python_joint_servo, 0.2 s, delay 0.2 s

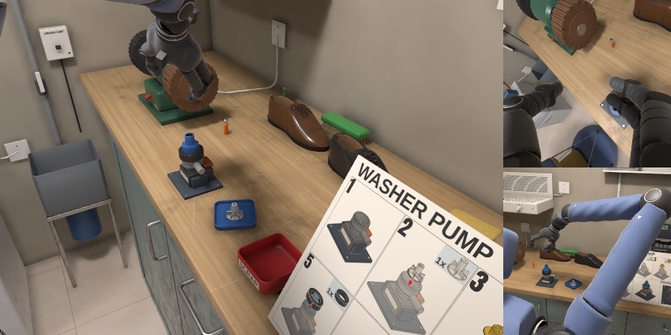R joints 147 29 -121 117 -22 26 -103, 656 123 249, 18 63 -76, 59 -68 -43, 72, tips 0 -51 177, 15 44 178, -15 44 178. Torso joints 471. Base. Camera 385 -710 559, 40 74 -53, 87 -49 -2
arm.servo_j([2.557, 0.498, -2.112, 2.034, -0.382, 0.456, -1.802])
arm.gripper.move(0.072)
arm.move_thumb(0.000, -0.051, 0.177)
arm.move_index(0.015, 0.044, 0.178)
arm.move_middle(-0.015, 0.044, 0.178)
torso.move(0.471)
base.move(0.000, 0.000, 0.000)

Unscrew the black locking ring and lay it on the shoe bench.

arm.servo_j([2.607, 0.385, -2.118, 1.989, -0.544, 0.550, -1.607])
arm.gripper.move(0.069)
arm.move_thumb(0.000, -0.047, 0.176)
arm.move_index(0.015, 0.046, 0.178)
arm.move_middle(-0.015, 0.046, 0.178)
